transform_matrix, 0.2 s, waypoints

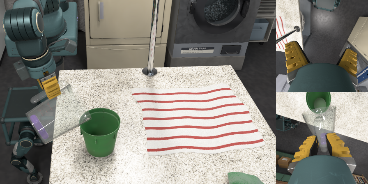R 132 -783 309, 17 9 -98, 44 -90 0, 18. L 393 -19 460, 0 0 -100, 0 100 0, 87. Camera 239 -1486 848, 14 77 -62, 99 -13 6
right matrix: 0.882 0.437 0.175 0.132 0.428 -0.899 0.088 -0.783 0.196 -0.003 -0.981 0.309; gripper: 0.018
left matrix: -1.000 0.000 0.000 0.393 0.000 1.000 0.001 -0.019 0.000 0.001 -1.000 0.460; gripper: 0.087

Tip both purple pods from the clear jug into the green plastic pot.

right matrix: 0.898 0.437 0.054 0.154 0.437 -0.899 0.024 -0.772 0.059 0.002 -0.998 0.315; gripper: 0.007
left matrix: -1.000 0.000 0.000 0.393 0.000 1.000 0.000 -0.018 0.000 0.000 -1.000 0.460
